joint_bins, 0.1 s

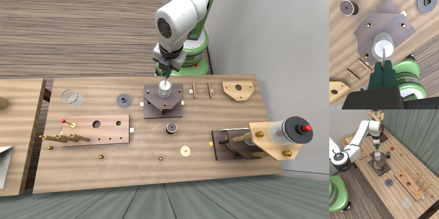R joints 84 92 -90 132 91 -89 70, 701 -189 1056, 0 0 -100, -38 -93 0, 4. Torso joints 475. Base. Camera 1009 -209 1541, -31 4 -95, -7 100 7

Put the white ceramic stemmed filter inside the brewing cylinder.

128 123 120 127 119 130 128 1 128 128 128 128
